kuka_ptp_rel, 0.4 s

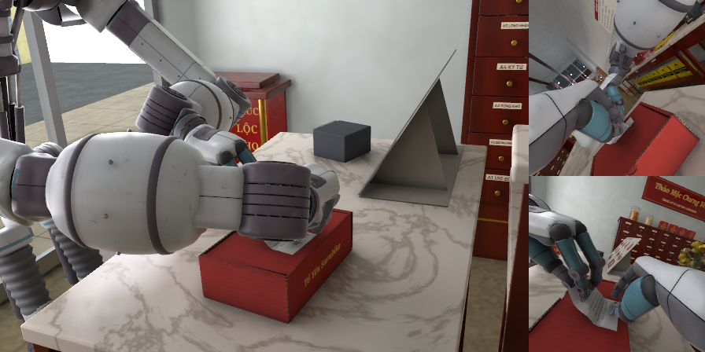R joints 67 28 -55 56 120 -78 -65, 759 -96 103, -28 43 -86, 19 90 39, 10, tips 24 44 153, 30 75 154, 6 74 155. L joints 51 21 -66 111 -15 -70 50, 681 -110 128, 57 3 -82, -77 36 -52, 0, tips 22 -51 153, 30 -65 154, 6 -65 154. Torso joints 552. Base. Camera 1080 -774 482, -46 81 -36, 88 48 -6

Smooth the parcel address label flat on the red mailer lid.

R: PTP_REL {A1 0.03, A2 0.04, A3 0.02, A4 0.06, A5 0.01, A6 0.00, A7 0.02}
R: GRIP(15.2)
R: SET_thumb({thumb_x -1.3, thumb_y -1.3, thumb_z -0.6})
L: PTP_REL {A1 0.05, A2 -0.03, A3 0.01, A4 0.02, A5 0.00, A6 -0.05, A7 -0.03}
L: SET_thumb({thumb_x -0.6, thumb_y 2.2, thumb_z 0.6})
L: SET_index({index_x -0.1, index_y -2.2, index_z 0.5})
